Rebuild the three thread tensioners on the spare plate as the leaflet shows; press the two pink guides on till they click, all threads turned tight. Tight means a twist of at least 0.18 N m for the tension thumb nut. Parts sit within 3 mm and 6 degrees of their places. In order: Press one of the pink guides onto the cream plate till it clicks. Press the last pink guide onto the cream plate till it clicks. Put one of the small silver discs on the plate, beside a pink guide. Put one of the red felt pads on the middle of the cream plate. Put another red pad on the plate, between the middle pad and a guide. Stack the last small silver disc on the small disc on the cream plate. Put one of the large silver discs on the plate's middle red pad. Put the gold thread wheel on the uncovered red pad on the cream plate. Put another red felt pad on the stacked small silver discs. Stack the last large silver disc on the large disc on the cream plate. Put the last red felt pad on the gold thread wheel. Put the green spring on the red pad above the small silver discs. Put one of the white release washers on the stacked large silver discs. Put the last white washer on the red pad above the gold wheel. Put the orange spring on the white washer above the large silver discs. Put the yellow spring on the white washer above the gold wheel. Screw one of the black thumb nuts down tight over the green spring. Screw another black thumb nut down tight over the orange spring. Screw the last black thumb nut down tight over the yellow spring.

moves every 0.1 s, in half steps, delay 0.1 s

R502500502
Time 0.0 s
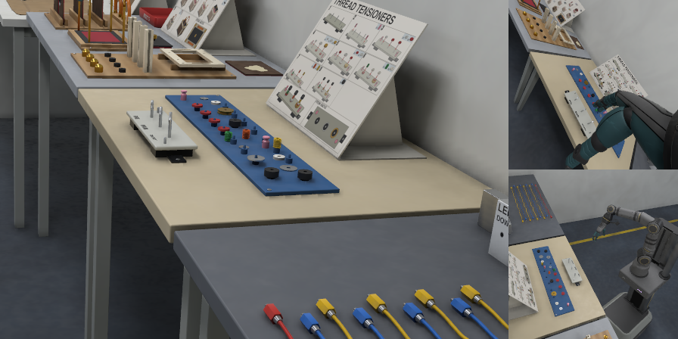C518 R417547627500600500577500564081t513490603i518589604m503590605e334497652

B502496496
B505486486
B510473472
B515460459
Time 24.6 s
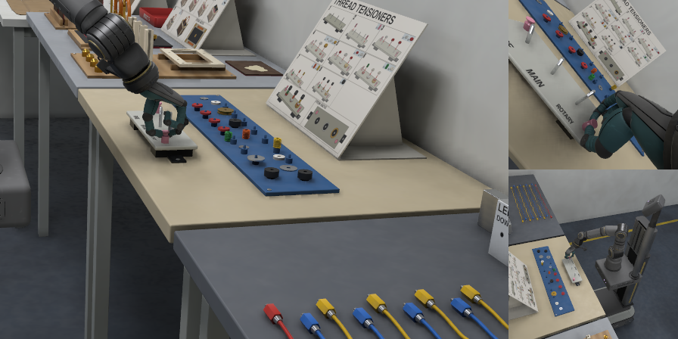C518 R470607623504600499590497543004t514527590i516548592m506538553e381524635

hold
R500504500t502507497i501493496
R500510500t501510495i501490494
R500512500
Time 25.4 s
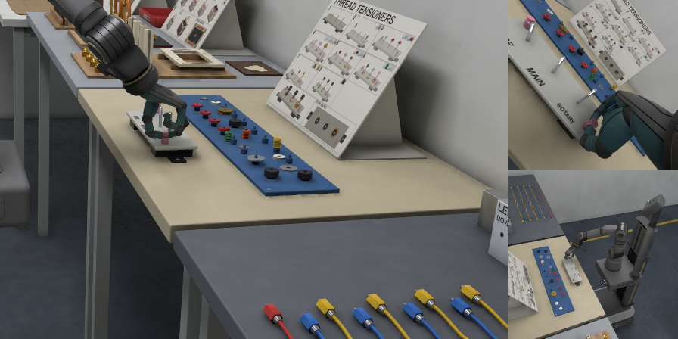C518 R470607623504600499590497543004t515526589i515548591m506538553e382524633

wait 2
R500508500
R501500502e501502511
R501496502
R500494500
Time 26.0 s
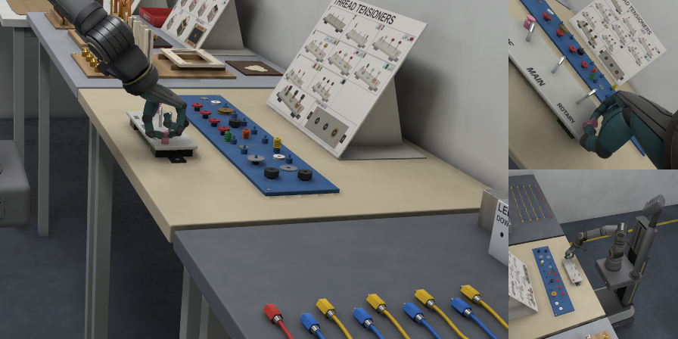C518 R470607623504600499590497543004t515527590i515548591m506538553e382524634

R500494500
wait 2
Rt501508496i502491495
Rt500503499i500497499
R500494500t500499500i500501500
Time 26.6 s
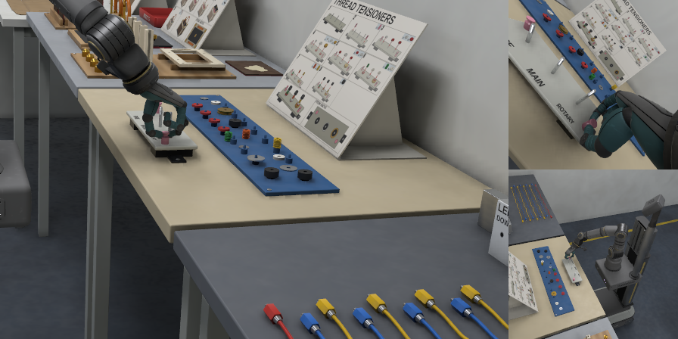C518 R470607623504600499590497543004t515527591i516548592m506538553e382524635

R500494500t500499500i499502500
R502488499t500498499i500502499
R502482499t500501499i500499499
R502464504500498500500t500498500i500502500
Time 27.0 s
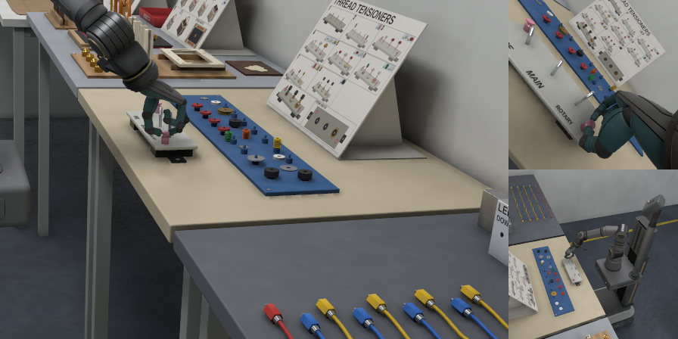C518 R470605623504600499590497543007t515525591i515550592m506538553e381524636

R502448513t499493500i499509500m500499503
R505448547500496500500t499492501i499511500m500499506e480516545
R511458586500494500500t499496500m500498506e477520549
R514476614503494501500m500500505e479520544
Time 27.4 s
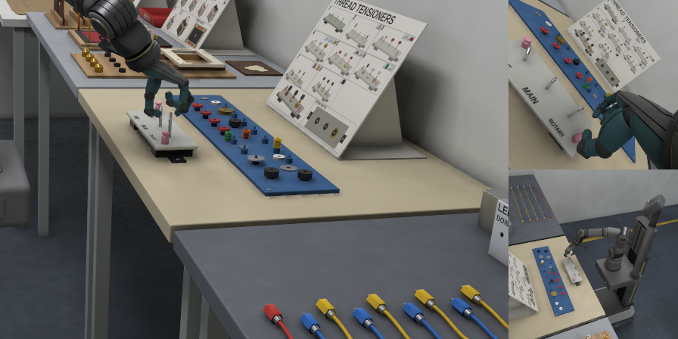C518 R470597628504600499590497544017t515518591i514559592m506537557e378526642

R514490624503494501500m500500504e484516535
R514498627503494501500e490514529
R514500627502494499500e494514529
R514500627502494499500e500518531
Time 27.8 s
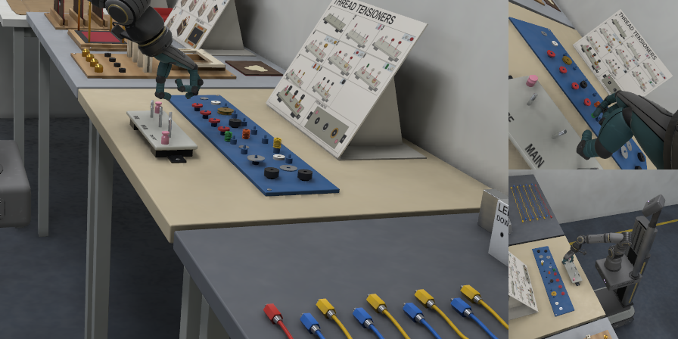C518 R473595651504600500588497548017t514519591i514561592m506536562e375530649

R515500626502494499500e503520534
R515500626502494499500e510524538
R515500626502494499500e512530543
R514500627502492499500e516534546
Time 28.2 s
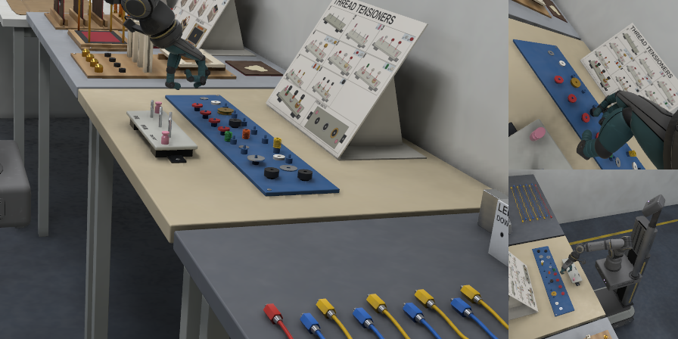C518 R475595675504600500586497551017t514519591i514561592m506536562e376533656

R515500626e518538547
R515498626504494500500e523542547
R515498626504494500500
R515498626504492498500
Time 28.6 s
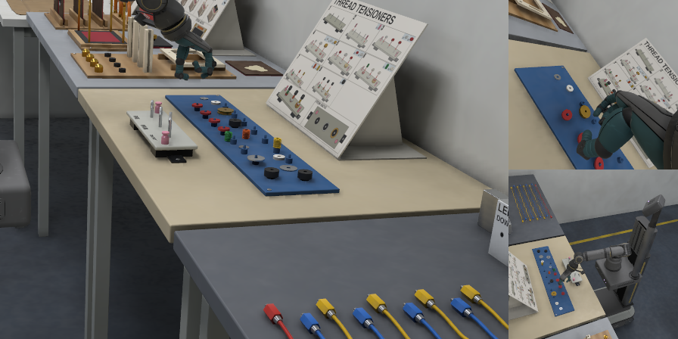C518 R478595699503600501584497554017t514519591i514561592m506536562e379541665

R515500626502492499500
R514506624502494499500
R515518617502494499500
R511532590
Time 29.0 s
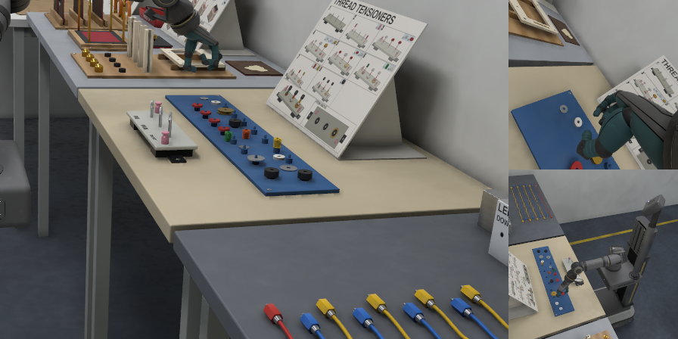C518 R480596722503600501582497558017t514519591i514561592m506536562e386550673

R509540558504496498500
R506534526
R503522510
R502510499
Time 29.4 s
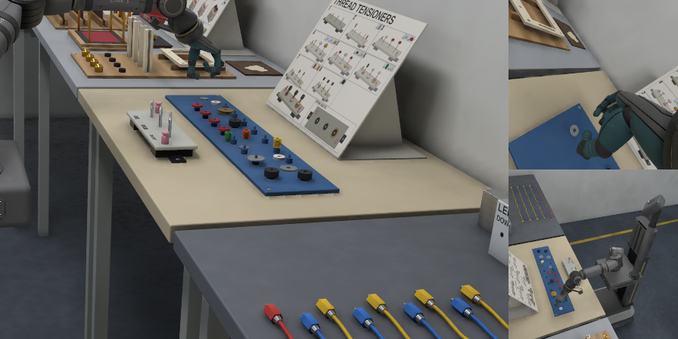C518 R481603733504600502580496559017t514519591i514561592m506536562e391558676

hold
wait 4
R503498496
hold
hold
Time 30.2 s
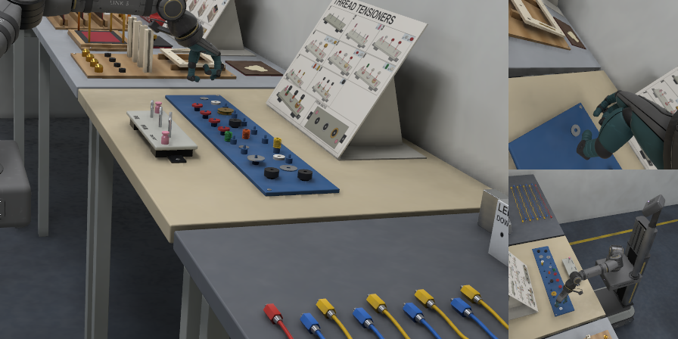C518 R482604733504600503580495559017t514519591i514561592m506536562e391558677

hold
R501512497
R502528499
R502546499
R504552498
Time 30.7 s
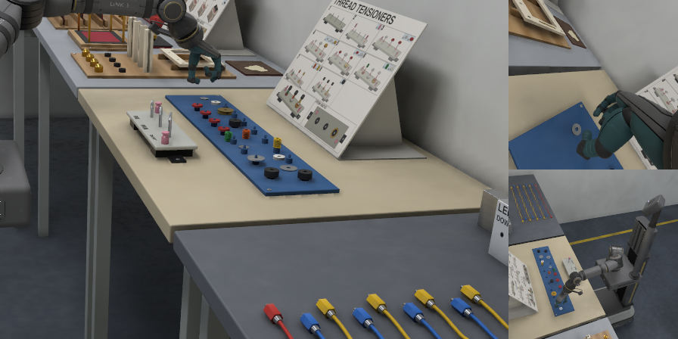C518 R482606733504600503580495559017t514519591i514561592m506536562e391559677

R502542499
R502528499t500503500i500497500
R502514499t500505500i500495500
Ri500495500
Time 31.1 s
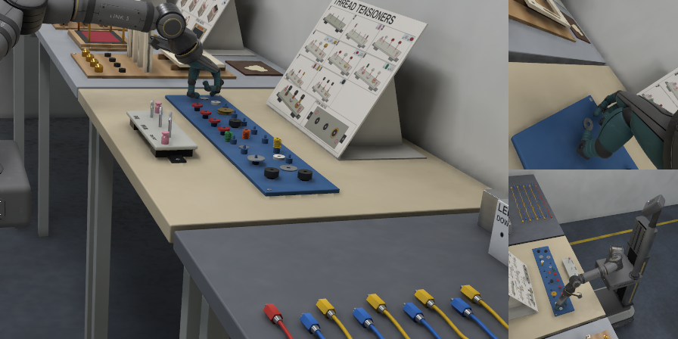C518 R482614733504600503580495559016t514519591i514560592m506536562e391561678

R502502499i500495500
Ri501495500
Rt501501500i501495500
Rt501502500i501495500
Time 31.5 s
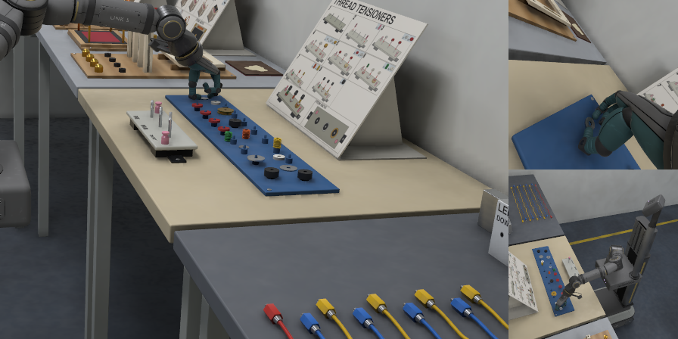C518 R482614733504600503580495559009t514523590i515554592m506536562e391562678

Rt500503500i500495500
Rt500500499i500498499
Rt500503498i500496497m500500498
Rm500500497
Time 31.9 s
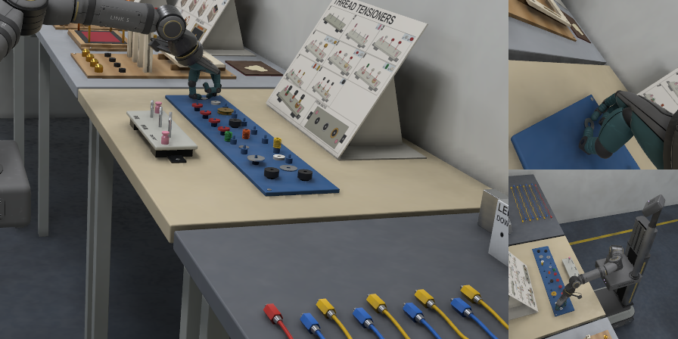C518 R482614733504600503580495559007t514523590i515551592m506536562e391562678

Rt501504499i501496498
R501500497i501495498m500500497
R501494497
R501488497
R500474496m500500497
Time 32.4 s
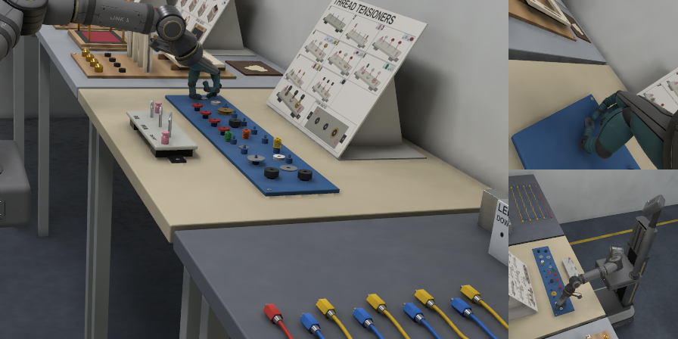C518 R482614733504600503580495559007t515524590i515551592m506536558e391561678

R497464490
R493454477
R487452460
R480460436
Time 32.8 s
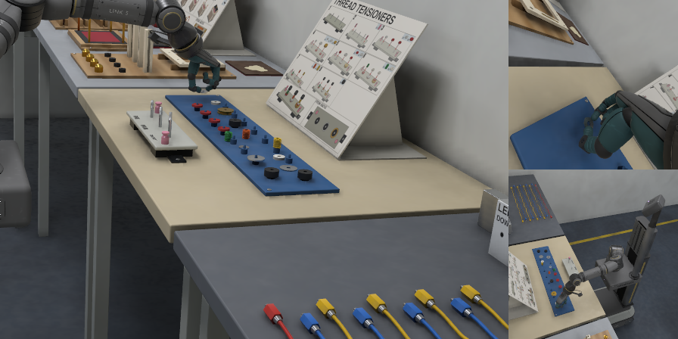C518 R482609731504600503580495559007t515524591i515551592m506536555e390559677

R474470419
R470480408
R469484406
R468488404e460450460
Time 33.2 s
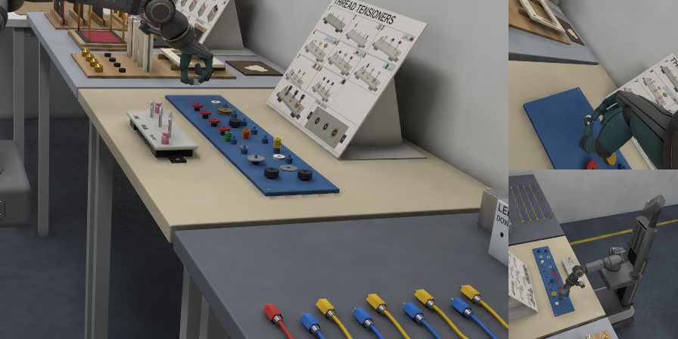C518 R477602718505600503580494559007t515524591i515551592m506536555e383549672

R468488404
R468488404
R468488404
R468490404
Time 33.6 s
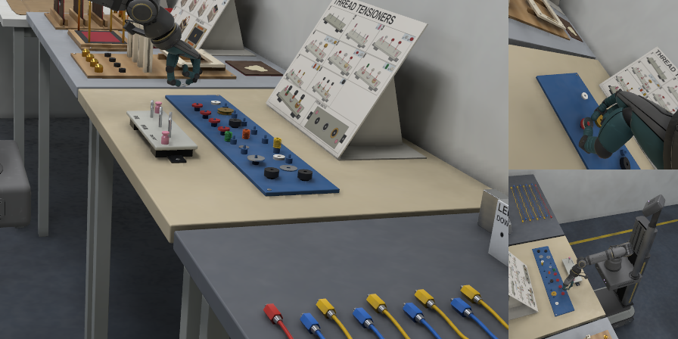C518 R471600701505600504580494559007t515524591i515551592m506536555e375539663

R468490404t499504498m500501499e468468449
R469490406e466476454
R470490408e466484463
R472492416e468490471
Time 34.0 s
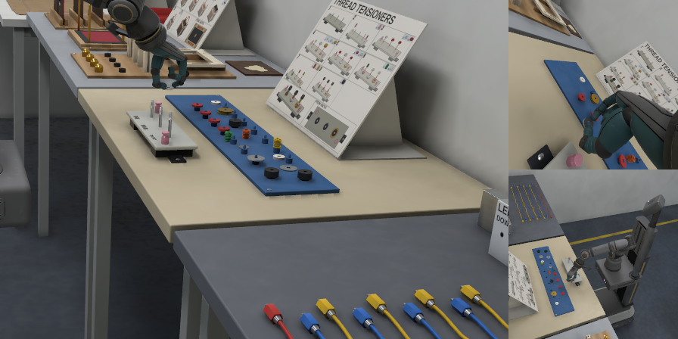C518 R465598684504600504580494559007t514524591i515551592m506537554e369532653

R476496425e473496482
R482502442e481500489
R488506457
R494508474t500503498i500496499
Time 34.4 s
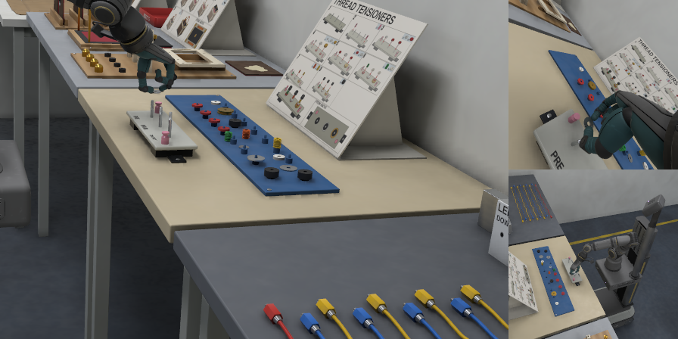C518 R460598670504600503580495559007t514524591i515551592m506537554e364531649

R498506487t500502498i500497499m500500501
R500506496m500500502
hold
R502500499m500500502
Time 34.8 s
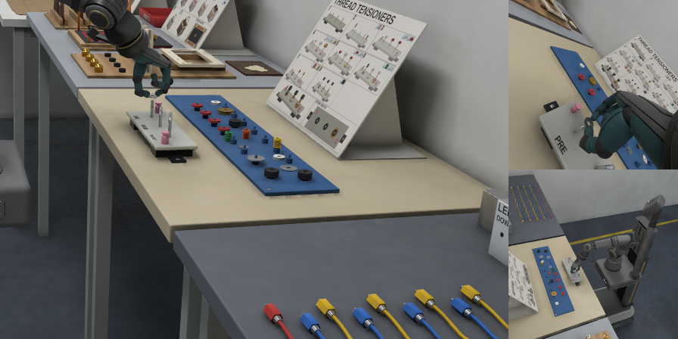C518 R459599667504600503580495559007t514525590i515551592m506537555e363531648

hold
hold
R503504496
R504508496
R504514496
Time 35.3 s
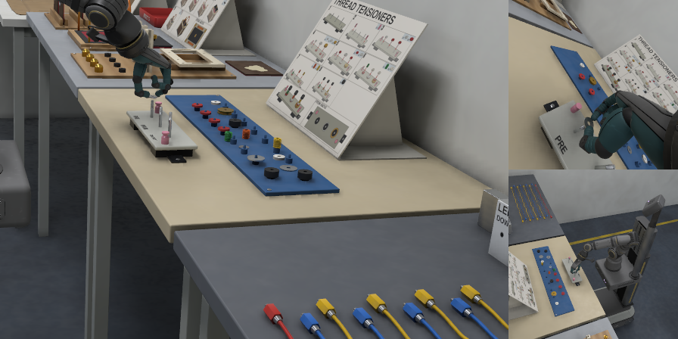C518 R459599667504600503580495559007t514525590i515551592m506537557e363531648

R504518498
R502522499
R502524499
R502524499
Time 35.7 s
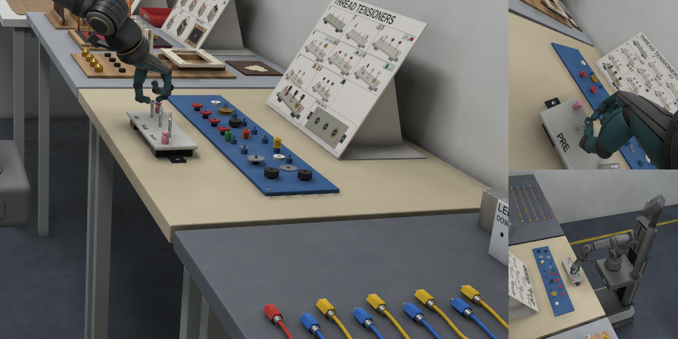C518 R459602666504600503580495559007t515525590i515551592m506537557e365529646

R500524500
R502524499e514494493
R502524499e515494495
R502518499e513496494
